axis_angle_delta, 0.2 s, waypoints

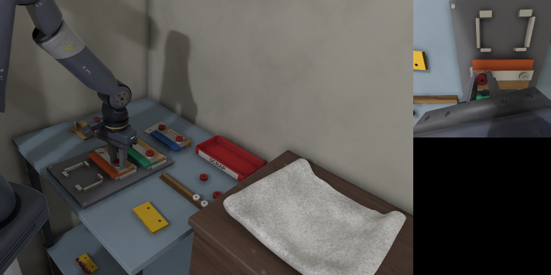R 341 -212 57, 0 0 -100, 31 95 0, 25. Camera -380 -543 652, 84 9 -53, 17 -98 10

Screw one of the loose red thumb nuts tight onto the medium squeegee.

position: 0.0 -0.1 0.1; rotation: 0.36 -0.23 0.90 0.2; gripper: 3.4
